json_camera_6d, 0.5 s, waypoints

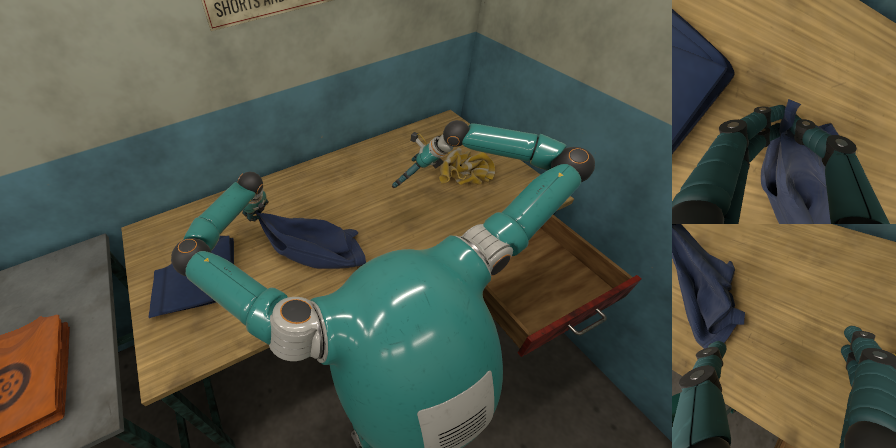R 236 -172 1257, -43 34 83, 58 -60 55, 126, tips 0 -75 146, 12 74 147, -12 74 147. L -280 -38 1340, -12 34 93, 70 -64 32, 0, tips 0 10 146, 12 -4 147, -12 -5 147. Base. Camera 1871, -8 -67 -73
{"right": {"position": [0.236, -0.172, 1.257], "rotation": [-0.690, -0.721, -0.060, 0.580, -0.601, 0.550], "gripper": 0.126, "thumb": [0.000, -0.075, 0.146], "index": [0.012, 0.074, 0.147], "middle": [-0.012, 0.074, 0.147]}, "left": {"position": [-0.280, -0.038, 1.340], "rotation": [-0.708, -0.687, 0.164, 0.696, -0.641, 0.322], "gripper": 0.000, "thumb": [0.000, 0.010, 0.146], "index": [0.012, -0.004, 0.147], "middle": [-0.012, -0.005, 0.147]}, "base": [0.000, 0.000, 0.000]}

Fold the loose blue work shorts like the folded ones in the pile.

{"right": {"position": [0.218, -0.143, 1.309], "rotation": [-0.687, -0.727, 0.005, 0.555, -0.520, 0.649], "gripper": 0.126, "thumb": [0.000, -0.075, 0.146], "index": [0.012, 0.074, 0.147], "middle": [-0.012, 0.074, 0.147]}, "left": {"position": [-0.280, -0.039, 1.340], "rotation": [-0.709, -0.686, 0.164, 0.696, -0.642, 0.322], "gripper": 0.000, "thumb": [0.000, -0.015, 0.132], "index": [0.012, 0.015, 0.137], "middle": [-0.012, 0.013, 0.137]}, "base": [0.000, 0.000, 0.000]}
